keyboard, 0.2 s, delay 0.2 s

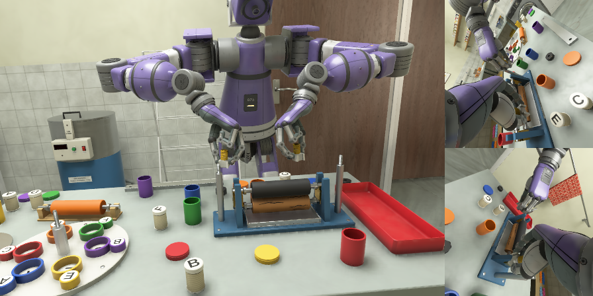R -6 235 716, -10 92 -38, 99 4 -17, 18, tips 15 31 124, 24 64 125, 6 64 125, -10 42 56. L 186 240 760, 19 92 -35, 93 -5 38, 18, tips 15 -31 124, 23 -65 125, 6 -64 125, -10 -41 57. Base. Camera 1190, -1 28 96, 100 5 0

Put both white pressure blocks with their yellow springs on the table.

R> a6 f15 w12 e6 x15 thumb 0 0 -1 L> a11 f9 w19 q9 x15 index 1 -1 0
